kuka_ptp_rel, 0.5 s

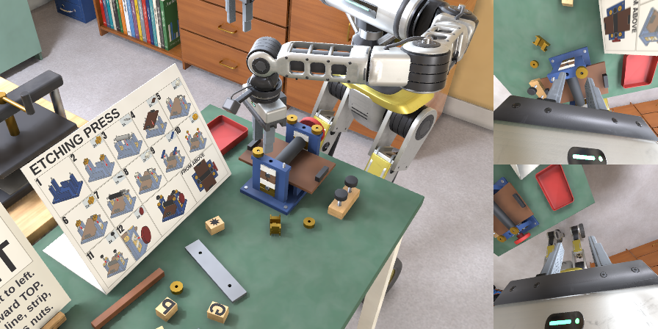R joints 131 49 -102 118 -57 95 -112, 335 -176 1122, 0 0 -100, -1 -100 0, 48. L joints 105 23 -103 82 -76 86 -139, 497 92 1003, 0 0 -100, -27 -96 0, 38. Torso joints 407. Base. Camera 1111 743 1761, -48 -55 -68, -75 66 0

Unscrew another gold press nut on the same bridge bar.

R: PTP_REL {A1 0.00, A2 0.08, A3 -0.01, A4 0.04, A5 -0.02, A6 0.00, A7 -0.03}
L: PTP_REL {A1 -4.07, A2 -1.52, A3 0.28, A4 -0.40, A5 -3.21, A6 -1.88, A7 -17.20}
